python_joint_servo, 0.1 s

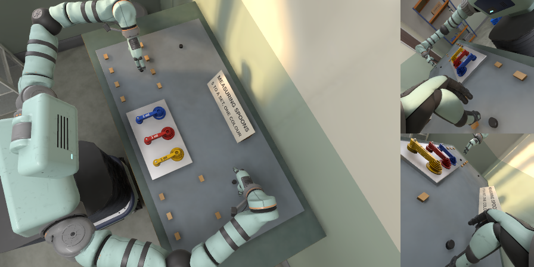R joints 100 67 -57 59 -92 98 91, 694 -282 65, 0 0 -100, 26 97 0, 59, tips 13 -10 103, 13 87 105, 5 37 62. L joints 76 93 -36 97 -80 100 87, 534 311 89, 0 -1 -100, 0 100 -1, 25, tips 12 -20 105, 18 -58 106, 3 -59 105. Torso joints 51. Base. Camera 478 -265 898, 19 24 -95, 90 -42 8
right.servo_j([1.742, 1.171, -0.987, 1.035, -1.607, 1.704, 1.583])
right.gripper.move(0.059)
right.move_thumb(0.013, -0.010, 0.103)
right.move_index(0.013, 0.087, 0.105)
right.move_middle(0.005, 0.037, 0.062)
left.servo_j([1.320, 1.620, -0.623, 1.692, -1.393, 1.744, 1.522])
left.gripper.move(0.025)
left.move_thumb(0.012, -0.020, 0.105)
left.move_index(0.018, -0.058, 0.106)
left.move_middle(0.003, -0.059, 0.105)
torso.move(0.051)
base.move(0.000, 0.000, 0.000)

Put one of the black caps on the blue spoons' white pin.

right.gripper.move(0.060)
right.move_index(0.013, 0.089, 0.104)
right.move_middle(0.006, 0.036, 0.062)
left.servo_j([1.284, 1.627, -0.642, 1.662, -1.401, 1.735, 1.461])
left.gripper.move(0.026)
